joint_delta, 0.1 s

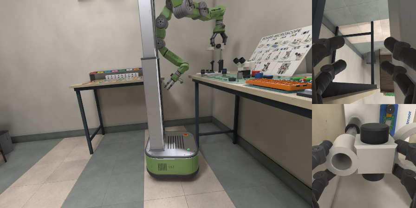R joints -47 28 53 23 133 131 -11, 460 212 1080, -1 1 -100, -98 -18 0, 76, tips 20 -47 147, 18 45 147, -18 45 147, -18 -45 147. L joints -9 -39 16 76 143 116 -126, -11 205 731, -67 7 -74, -11 -99 0, 50, tips 18 33 147, 18 -33 147, -18 -33 147, -18 33 147. Torso joints 846. Base. Camera 47 -1208 943, -13 96 -26, 99 11 -8

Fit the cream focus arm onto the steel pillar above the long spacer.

R500497481511513482512485t498530495i504454487m504454486r504546487 L500500500500500499500501t500500500i500500500m500500500r500500500
